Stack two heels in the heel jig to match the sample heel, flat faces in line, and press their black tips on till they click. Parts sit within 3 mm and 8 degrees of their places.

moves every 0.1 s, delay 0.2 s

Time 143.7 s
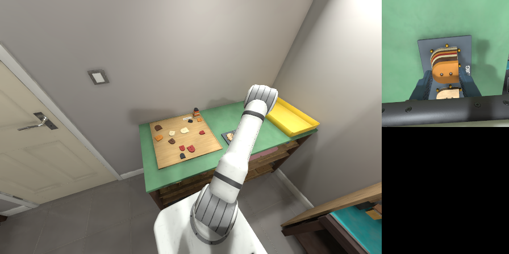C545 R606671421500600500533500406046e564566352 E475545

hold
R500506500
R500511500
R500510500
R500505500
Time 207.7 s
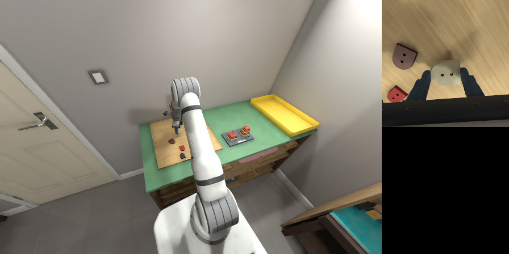C545 R478682423500600500527500596052e495560358 E475545

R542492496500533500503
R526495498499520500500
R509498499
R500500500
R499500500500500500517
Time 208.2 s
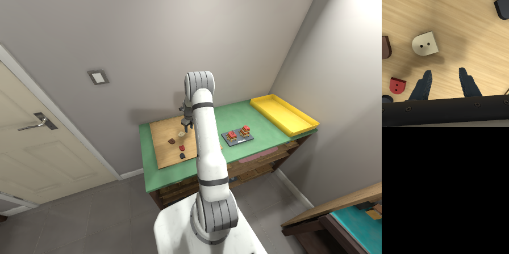C545 R497678421499600500569501572047e506554356 E475545

R496501500
R490503500
R482506499500494500500
R476508499500488500500
R475509499500486499500
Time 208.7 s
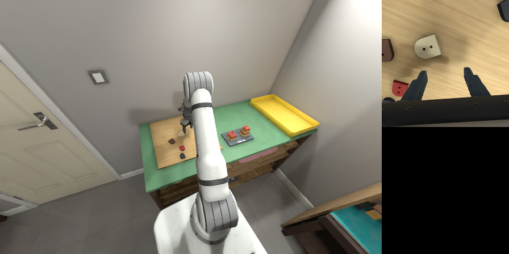C545 R495679421499600500569501573064e506555356 E475545

R478509500501488499500
R484508500501492500500
R490506499
R495503500
R498501500
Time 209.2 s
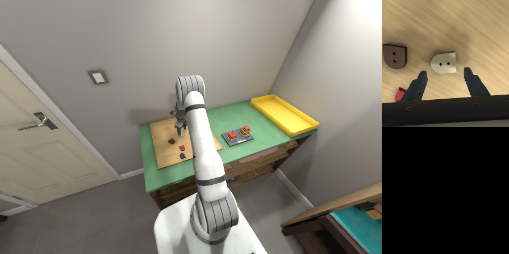C545 R484684421500600500553500585064e499558358 E475545

hold
hold
R499506500
R499512500499499500500
R499515500
R500514500
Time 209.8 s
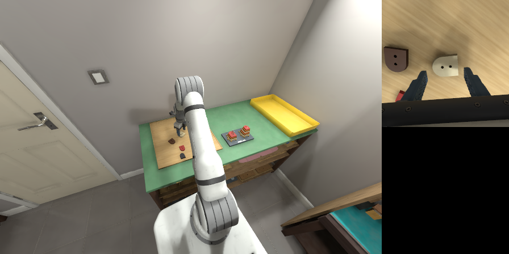C545 R483685421500600500553500585064e498560358 E475545

R500510500
R500506500
hold
hold
R500499500501500500483
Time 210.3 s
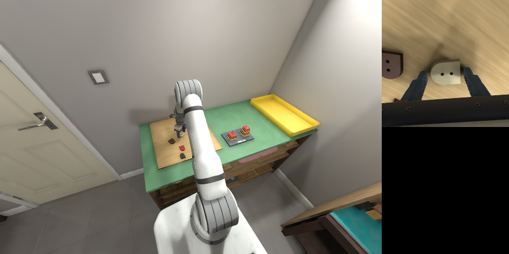C545 R482692421500600499552500585064e497564361 E475545

hold
hold
hold
R500500499499500500492
hold
